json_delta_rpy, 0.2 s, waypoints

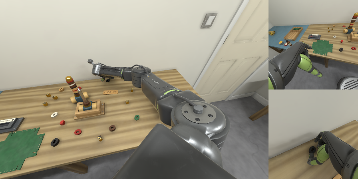R 685 -390 27, 39 2 -92, 6 -100 0, 29, tips 16 16 107, 16 78 108, 6 43 74, -10 41 66, -21 39 60. L 400 337 238, 0 -39 -92, -100 0 0, 72, tips 15 12 123, 15 -106 124, 6 -44 74, -10 -40 66, -21 -39 59. Base. Head -48 45. Camera 77 -59 554, 47 -52 -71, -74 -68 0

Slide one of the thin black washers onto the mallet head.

{"right": {"position": {"x": -0.5, "y": -0.1, "z": -9.6}, "grip": 0.31, "thumb": {"thumb_x": -0.9, "thumb_y": -0.3, "thumb_z": 0.2}, "index": {"index_x": 0.1, "index_y": 0.3, "index_z": 0.1}, "middle": {"middle_x": 0.0, "middle_y": 0.3, "middle_z": -0.2}, "ring": {"ring_x": 0.0, "ring_y": 0.0, "ring_z": 0.1}, "little": {"little_x": 0.5, "little_y": 0.1, "little_z": -0.6}}, "left": {"position": {"x": 0.1, "y": 0.1, "z": -0.1}, "thumb": {"thumb_x": 0.0, "thumb_y": -0.3, "thumb_z": 0.1}, "index": {"index_x": 0.3, "index_y": -0.1, "index_z": 0.5}, "middle": {"middle_x": 0.0, "middle_y": 0.0, "middle_z": -0.1}, "ring": {"ring_x": 0.0, "ring_y": -0.1, "ring_z": -0.2}, "little": {"little_x": 0.3, "little_y": 0.0, "little_z": -0.1}}, "base": {"forward": -0.2, "left": -0.1, "turn_left": 0.0}}
